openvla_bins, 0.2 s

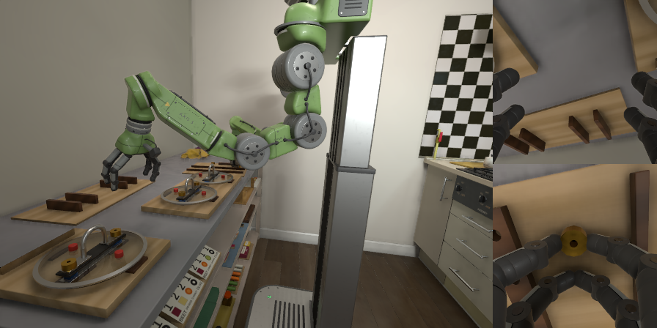R -65 6 1452, -3 98 22, -26 20 -94, 17, tips 19 -17 146, 18 16 146, -18 4 146, -18 -6 146. L -326 41 668, -31 87 39, -57 16 -81, 96, tips 18 56 146, 18 -56 146, -18 -55 147, -18 56 147. Base. Camera 344, 3 -98 -22

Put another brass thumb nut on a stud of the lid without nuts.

128 125 127 128 128 128 4 128 128 128 128 128 128 128 128 128 128 128 128 128 128 128 128 128 128 194 128 128 128 128 128 128 128 128 128 128 128 128 128 128 128
